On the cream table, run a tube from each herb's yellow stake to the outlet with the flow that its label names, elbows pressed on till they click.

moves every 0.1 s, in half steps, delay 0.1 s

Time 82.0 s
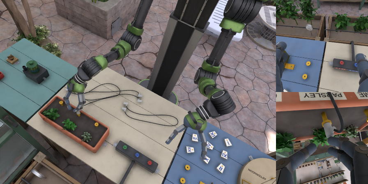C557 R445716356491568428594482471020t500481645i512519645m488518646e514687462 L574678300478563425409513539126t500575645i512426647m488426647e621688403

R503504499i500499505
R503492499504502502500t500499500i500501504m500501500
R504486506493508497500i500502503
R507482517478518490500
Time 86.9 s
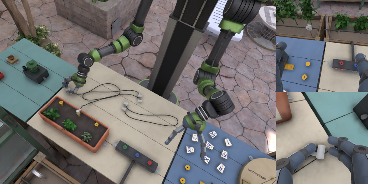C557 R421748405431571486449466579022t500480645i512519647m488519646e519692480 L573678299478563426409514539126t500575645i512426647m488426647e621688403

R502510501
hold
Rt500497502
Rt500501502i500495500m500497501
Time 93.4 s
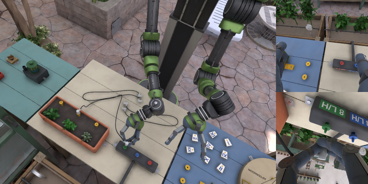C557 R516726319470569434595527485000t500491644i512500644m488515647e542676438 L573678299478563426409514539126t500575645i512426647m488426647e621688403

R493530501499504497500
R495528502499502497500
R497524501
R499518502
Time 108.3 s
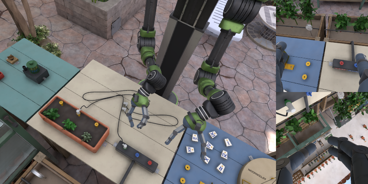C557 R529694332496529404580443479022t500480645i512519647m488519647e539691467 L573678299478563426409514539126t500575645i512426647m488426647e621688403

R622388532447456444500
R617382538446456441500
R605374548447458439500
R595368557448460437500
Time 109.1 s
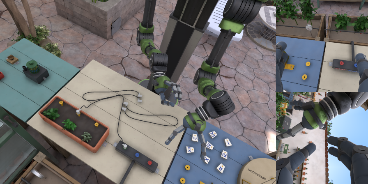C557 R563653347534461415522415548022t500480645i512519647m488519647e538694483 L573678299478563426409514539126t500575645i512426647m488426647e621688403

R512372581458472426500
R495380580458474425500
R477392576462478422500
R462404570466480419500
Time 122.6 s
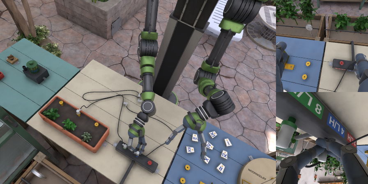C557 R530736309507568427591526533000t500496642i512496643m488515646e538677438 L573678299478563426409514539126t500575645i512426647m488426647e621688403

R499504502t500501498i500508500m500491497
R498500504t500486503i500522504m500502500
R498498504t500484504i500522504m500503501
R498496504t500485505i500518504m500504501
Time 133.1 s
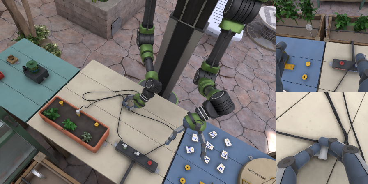C557 R514749387432571520492466594003t500490645i512502647m488517647e539694478 L573678299478563426409514539126t500575645i512426647m488426647e621688403

Rt500515493i500490494m500486495
Rt500515493m500486495
R500502504
hold
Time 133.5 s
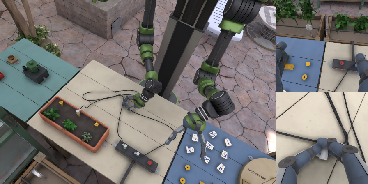C557 R514749387432571520492466594000t500493643i512499645m488516646e539694478 L573678299478563426409514539126t500575645i512426647m488426647e621688403

hold
R500488504
R497474505498502499500
R494452504492506498500
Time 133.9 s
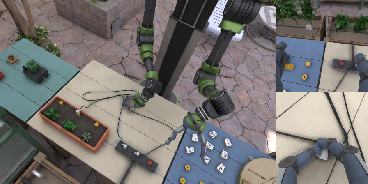C557 R514748388432571520492466594000t500493643i512499645m488516647e539694478 L573678299478563426409514539126t500575645i512426647m488426647e621688403

R488434503485514495500t500507497i500496498m500490497
R472422502470526488500t500503499i500499499m500493498
R456416503457538484500
R438416504448546479500i500498499m500493498
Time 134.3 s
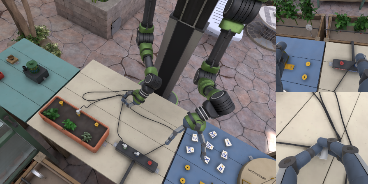C557 R510737388439577518502479598000t500492644i512500645m488517647e537694481 L573678299478563426409514539126t500575645i512426647m488426647e621688403

R423418503443550480500
R408424502444552478500
R397428502443552480500
R385434500443550480500
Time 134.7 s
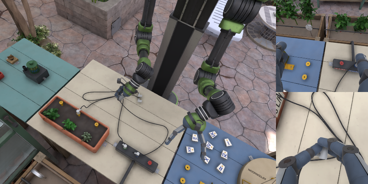C557 R497725387453588507529508595000t500492644i512500645m488517647e536695484 L573678299478563426409514539126t500575645i512426647m488426647e621688403

R377440501443550480500t500505498i500497499
R371446500443550480500t500507497i500496498m500491497
R366452498443550480500t500508496i500494497m500490496
R365458495441550479500t500510496i500493497m500488496
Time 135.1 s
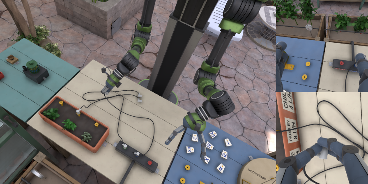C557 R474715386465593488559532574000t500493643i512500645m488517647e533695484 L573678299478563426409514539126t500575645i512426647m488426647e621688403

R364464493441550479500t500511495i500492496m500487495
R365472491441552479500t500513494i500491496m500486495
R368478488443552480500
R373484483443552480500
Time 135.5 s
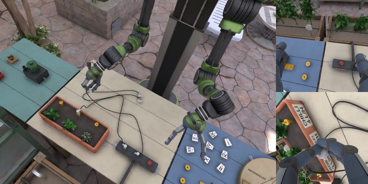C557 R455711384470591470579541546000t500494643i512499645m488516647e528694480 L573678299478563426409514539126t500575645i512426647m488426647e621688403

R380490482443550480500
R389498478441550479500
R398504476441550479500
R414512472441550479500
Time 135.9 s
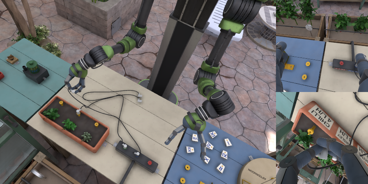C557 R437710380470582451592539509000t500494643i512499645m488516647e522692475 L573678299478563426409514539126t500575645i512426647m488426647e621688403

R429518468445550480500
R448520469457538484500
R466518475472526489500
R482510482t500508497i500495498m500490497
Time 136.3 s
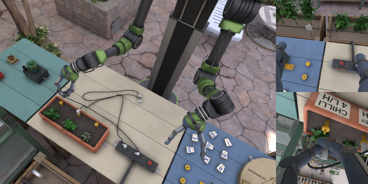C557 R426713375465570439593528478000t500494643i512499645m488516647e517690471 L573678299478563426409514539126t500575645i512426647m488426647e621688403

Rt500503499i500499499m500493498
hold
Ri500498499
R501498503t500505498
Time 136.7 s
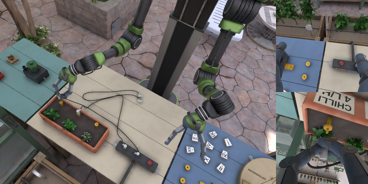C557 R425714373464569438593527476000t500493644i512500645m488517647e517690470 L573678299478563426409514539126t500575645i512426647m488426647e621688403

hold
R499504502498502499500
R498516499495506496500
R498526499494508495500
R500530500
R500528500497504496500
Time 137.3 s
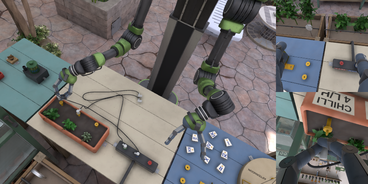C557 R425717373463569437593524472000t500493644i512500645m488517647e516690470 L573678299478563426409514539126t500575645i512426647m488426647e621688403

R501524503
R501518503
R501514503
R502512501
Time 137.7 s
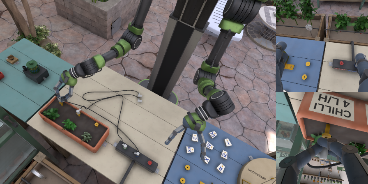C557 R425721373463569437593523471000t500493644i512500645m488517647e516690470 L573678299478563426409514539126t500575645i512426647m488426647e621688403

R502510501
hold
R501504503
hold
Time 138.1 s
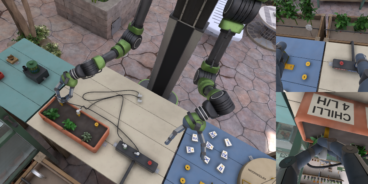C557 R425722373463569437593523471000t500493644i512500645m488516647e517690470 L573678299478563426409514539126t500575645i512426647m488426647e621688403

R499502502
Rt500506497i500496498m500492497
Rt500508496i500494497m500490496
Rt500510496i500493497m500489496
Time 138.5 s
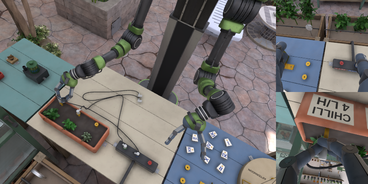C557 R425723373463569437593523471000t500493644i512500645m488516647e516690470 L573678299478563426409514539126t500575645i512426647m488426647e621688403

Rt500514493i500489495m500485495
R499502502t500525484i500480488m500475489
R501506503t500534473i500473480m500467482
R501512503i500473480m500466481
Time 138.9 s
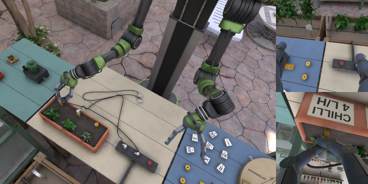C557 R425723373464569437593523471000t500495642i512497644m488515646e516690470 L573678299478563426409514539126t500575645i512426647m488426647e621688403

R501516503t500531476
R502522501t500530477i500481485m500465480
R502524501
R502522501i500482486
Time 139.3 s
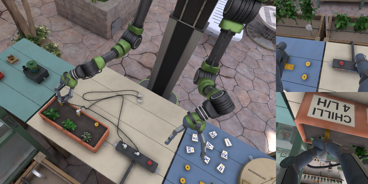C557 R425724373463568437593523471000t500497641i512491641m488515646e516690470 L573678299478563426409514539126t500575645i512426647m488426647e621688403

Rt500524484i500486490m500473486
R502514501t500509496i500495497m500490497
R502508501t500499500i500501500m500501500
R500504500t500498500i500502500m500502500
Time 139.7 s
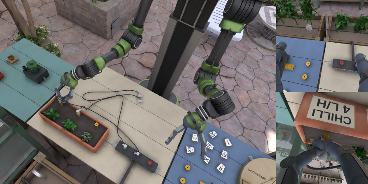C557 R425725373463568437593523471000t500497641i512492642m488516646e516690470 L573678299478563426409514539126t500575645i512426647m488426647e621688403

R500498500t500497500i500502499m500503500
Rt500496500i500503499m500504500
R501492503t500490503i500518503m500507500
R507490512t500488504i500522505
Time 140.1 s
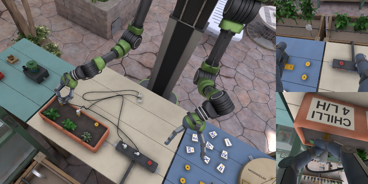C557 R425725373464569437593523471000t500495640i512494640m488520646e517690470 L573678299478563426409514539126t500575645i512426647m488426647e621688403

R514488522498502499500t500486504i500523506m500502500
R515480525495510491500i500518505m500497500
R512470521493518483500t500494501m500494500
R506460512489526477500t500498501
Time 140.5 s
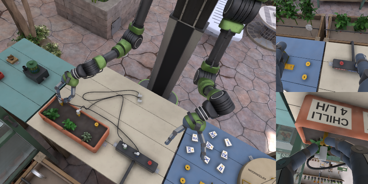C557 R427723376463569437593521468020t500482644i512516646m488522647e518691472 L573678299478563426409514539126t500575645i512426647m488426647e621688403

R499456502486528473500t500499501i500502501
R494458495486530473500
R486460491486530473500i500500501
R479466488487530472500t500501500
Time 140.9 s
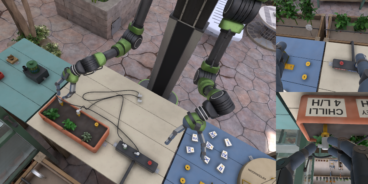C557 R426717376463570438588505453021t500480645i512519647m488518646e516689469 L573678299478563426409514539126t500575645i512426647m488426647e621688403

R474474485487528472500i500499500
R472484484488526474500
R474492485490522480500
R482498491
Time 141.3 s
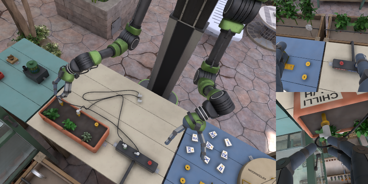C557 R422713374464570439579488440020t500481645i512518647m488518646e510686462 L573678299478563426409514539126t500575645i512426647m488426647e621688403

hold
hold
hold
hold
hold
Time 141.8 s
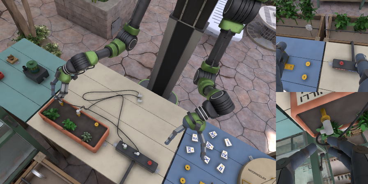C557 R420713373464571439576484437020t500481645i512518647m488518646e509685461 L573678299478563426409514539126t500575645i512426647m488426647e621688403

R502500501
R504500500
hold
hold
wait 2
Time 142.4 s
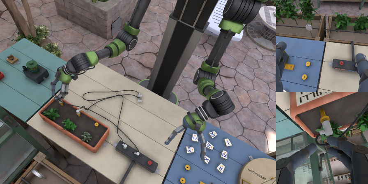C557 R421713372464571439576484437020t500481645i512518647m488518646e509685461 L573678299478563426409514539126t500575645i512426647m488426647e621688403

R501504503
R502508505
R502514505
R502518505
R500524504
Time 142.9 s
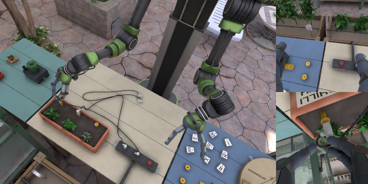C557 R421714373464570439576484437020t500481645i512518647m488518646e509685462 L573678299478563426409514539126t500575645i512426647m488426647e621688403

R502534505
R501544507
R501552507
R501556507
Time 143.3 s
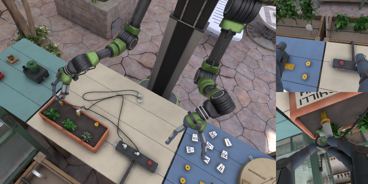C557 R421716373464569437576483438020t500481645i512518645m488518646e509685462 L573678300478563426409513539126t500575645i512426647m488426647e621688403

R499552506i500500502
hold
R500552509
Ri500501504
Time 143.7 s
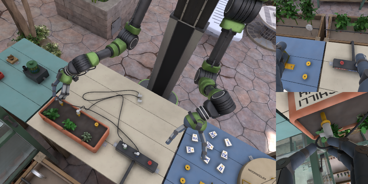C557 R421716373464568436576482438020t500481645i512518644m488518646e509685462 L574678300478563425409513539126t500575645i512426647m488426647e621688403

Ri500501505
hold
hold
R500534504i500500505 Lt500491500i500509500m500509500
R501516503 Lt500488500i500512500m500512500
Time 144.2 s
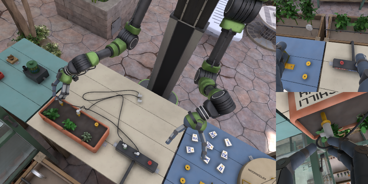C557 R421716373464568436576482438020t500481645i512518645m488518646e509685462 L574678300478563425409513539126t500574646i512428647m488428647e621688403

R500502500i500500505 Lt500489500i500511500m500511500
R502490501i500501504 Lt500489499i500511499m500511499
R507484512 Lt500489500i500511500m500511500
R518480531i500501501 Lt500489500i500511500m500511500
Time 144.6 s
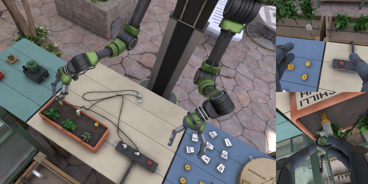C557 R421715373465571439576483437020t500481645i512518650m488518646e509685462 L572678299478563426409514539098t500558646i512443647m488443647e621688403

R531472550 Lt500488500i500512500m500512500
R536462564499502502500i500499497 L505494509498500499500t500488500i500512500m500512500
R515458561496504503500 L502482523490504497500t500489500i500512500m500512500
R486456553494508504500 L497468539477510493500t500488500i500512500m500512500
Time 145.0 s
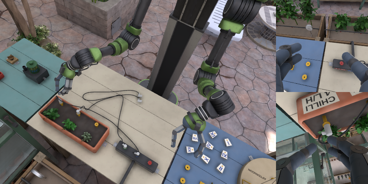C557 R425710381464570439576484437020t500481645i512518648m488518646e514689468 L573677300478562425409514539071t500545646i512457647m488457647e621688404

R453446553492512507500 L487454556460520485500t500488500i500512500m500512500
R430432562489516510500 L474444568449528478500t500488500i500512500m500512500
R423420574487520514500i500500499 L465444572443534471500t500488500i500512500m500512500
R421414582487520514500 L459448571441538465500t500488500i500512500m500512500
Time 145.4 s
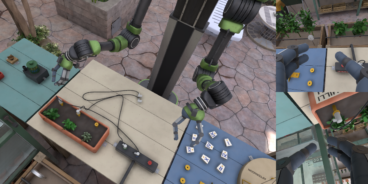C557 R416700391456565438571484432020t500481645i512518647m488518646e512689470 L569669309473545415417534545044t500531646i512470647m488470647e622691413

R425412588488522516500 L455456567442540463500t500497500i500501500m500501500
R428412590488522516500 L450464563443542462500t500488496i500510497m500510497
R434414592488522516500 L445472560446542461500t500496500i500504500m500504500
R438414597488520516500 L441480558447542459500t500488497i500510498m500510498
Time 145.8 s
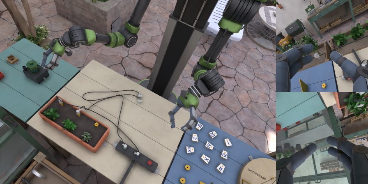C557 R404686405443556440564485425020t500481645i512518646m488518646e508688473 L561662319460524412438564545024t500520644i512479645m488479645e623693420

R443414601488520516500 L437486558449544458500t500476489i500519493m500519493
R447416601490520515500 L435494557450544456500t500497500i500502500m500502500
R458428588491518514500 L432500558452546457500t500508503i500496502m500496502
R471444570495516511500 L432508558453548455500t500515507
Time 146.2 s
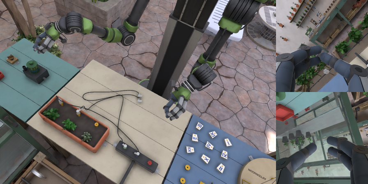C557 R394672420433548443557485419020t500481645i512518646m488518646e505688476 L550660328443511418466587535008t500511642i512486644m488486644e623694424

R484464543497510507500 L429518559455548456500
R494480522 L429528559457548455500
L431536560458550453500
L431542560461550452500
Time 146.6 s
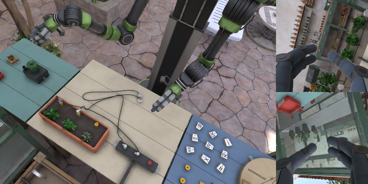C557 R392668426429545446554485417020t500481645i512518646m488518646e504688477 L538664338426509434497599517021t500520646i512481646m488481646e622694426

L432550563461552452500
L434556564463552453500
L438562564465554452500
L441568563468554451500
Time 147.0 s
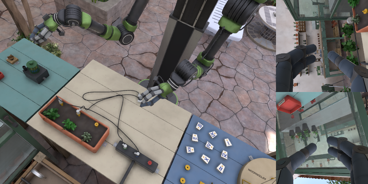C557 R392668426429545446554485417020t500481645i512518646m488518646e504688477 L526673349413519454525596492021t500520646i512481646m488481646e620694427

L446574563468556451500
L448578562471556450500
L455580563472556451500
L459584562473556449500
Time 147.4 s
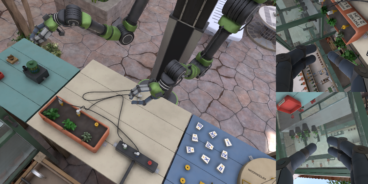C557 R392668426429545446554485417020t500481645i512518646m488518646e504688477 L517685359410538477544583466021t500520646i512481646m488481646e617693426

L465586563475556450500
L471588561475558450500
L476588559478558449500
L481590558480558448500
